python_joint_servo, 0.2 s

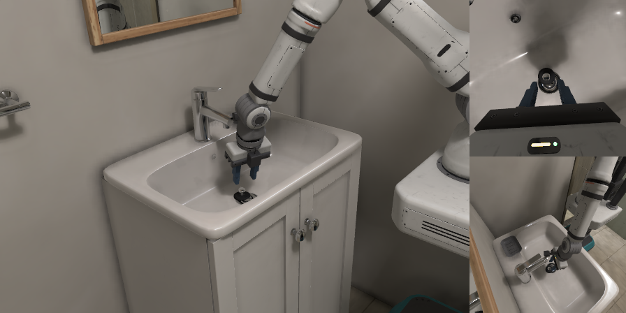R joints -33 42 108 -38 24 87, 554 253 72, 28 -11 -95, -35 -94 1, 41. Torso joints 445. Camera -189 1015 660, 64 -63 -44, -72 -69 -5
arm.servo_j([-0.573, 0.731, 1.889, -0.658, 0.417, 1.516])
arm.gripper.move(0.041)
torso.move(0.445)

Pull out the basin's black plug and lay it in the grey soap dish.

arm.servo_j([-0.570, 0.748, 1.879, -0.667, 0.411, 1.523])
